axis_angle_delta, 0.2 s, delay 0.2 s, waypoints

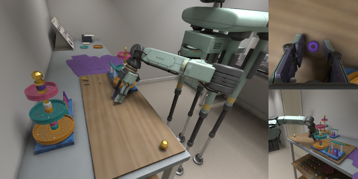R 682 40 41, 49 12 -86, 24 -97 0, 40. Base. Camera 836 596 450, -35 -77 -53, -93 37 7

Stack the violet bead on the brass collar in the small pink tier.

rotation: 0.02 0.07 1.00 0.8; gripper: 1.2
base: 0.0 0.0 0.0
